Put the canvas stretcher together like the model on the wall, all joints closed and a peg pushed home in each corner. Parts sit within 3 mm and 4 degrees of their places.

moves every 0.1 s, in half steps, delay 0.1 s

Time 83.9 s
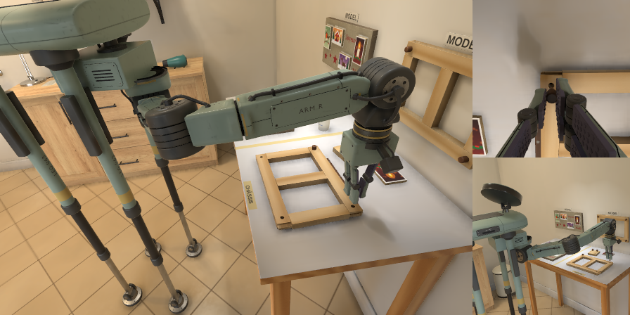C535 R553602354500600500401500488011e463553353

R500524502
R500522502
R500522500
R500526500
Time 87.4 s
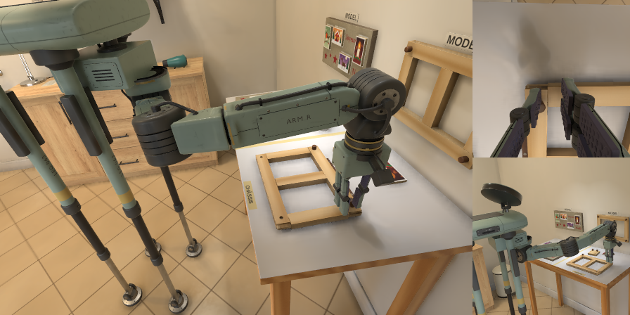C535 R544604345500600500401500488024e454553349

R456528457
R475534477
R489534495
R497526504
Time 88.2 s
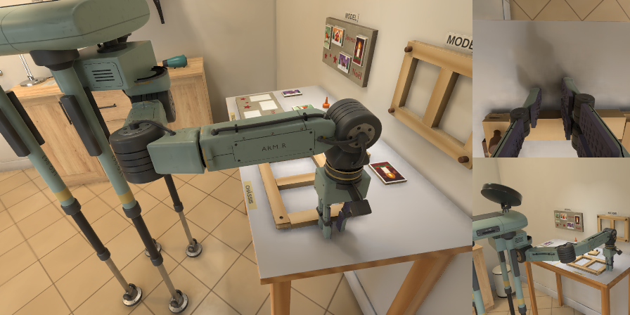C535 R537613342500600500401500489024e447558346

R499500506
hold
hold
R500492500
R502484498e503484504
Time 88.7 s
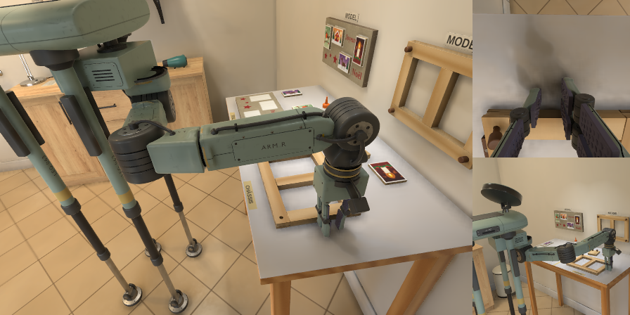C535 R537612343500600500401500489024e447558346

R506466499
R513454506500502500506
R531454522
R547466532500500500500
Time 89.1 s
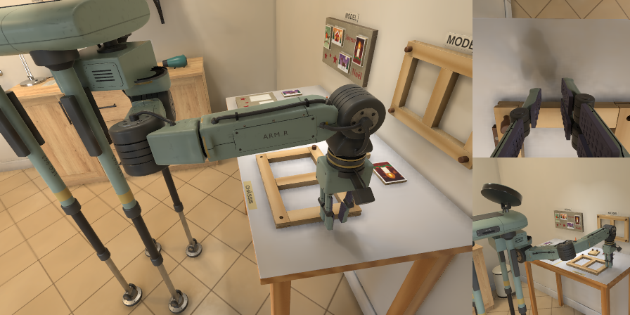C535 R540604344500600500401500490028e451554348

R556478539
R554490539e552492523
R540498529e539492519
R520504515
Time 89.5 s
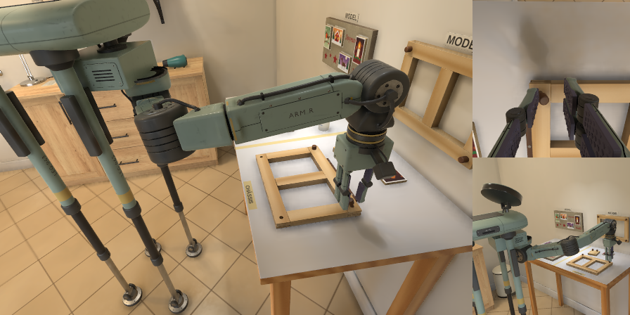C535 R551601352500600500401500489030e462552353

R507504505
hold
R500500500
hold
R500500500500500500508
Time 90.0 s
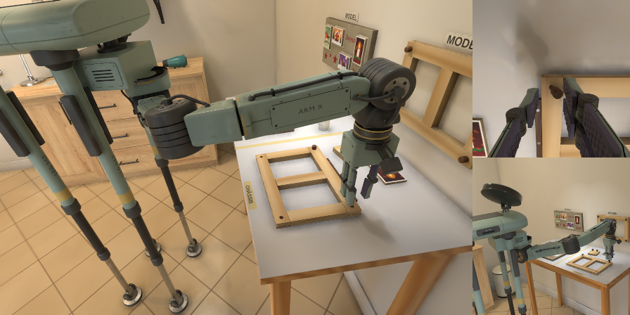C535 R552601353500600500401500489030e463552353

hold
R498502502
R498504502
R498508502
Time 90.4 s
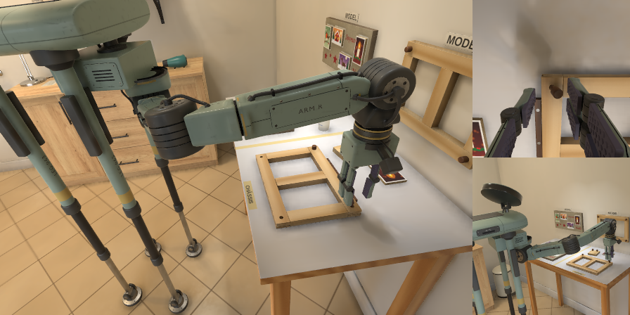C535 R552601353500600500401500489038e462552353

R498514502
R498520502
R500520502
R500516500
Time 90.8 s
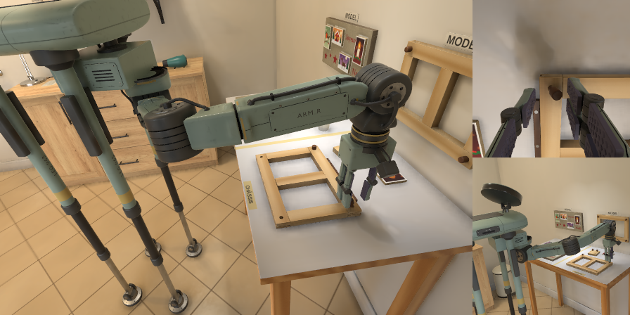C535 R552605354500600500401500489038e462554352

R500508500
hold
hold
R500500500500500500462
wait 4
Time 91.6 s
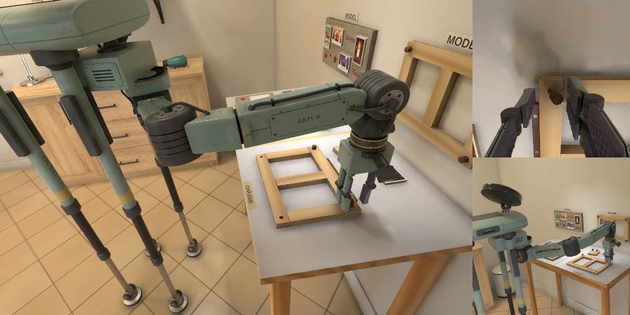C535 R552606354500600500401500489038e462555352

hold
hold
hold
hold
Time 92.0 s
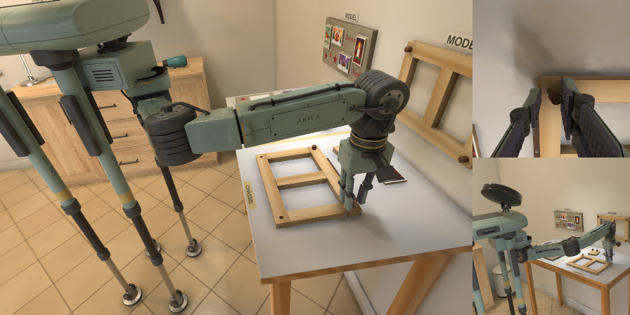C535 R552606354500600500401500489016e462555352

hold
hold
hold
hold
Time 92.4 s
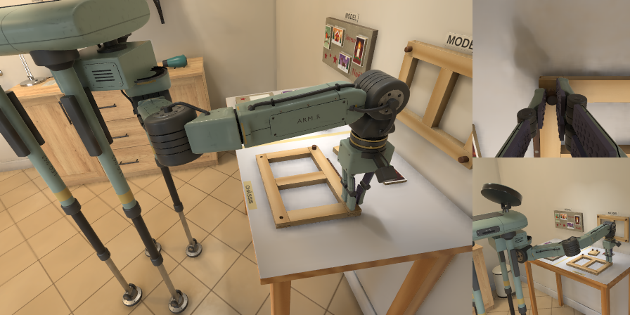C535 R552606354500600500401500489012e462555352

hold
R500502500
R500508500
R500516500
R500526500
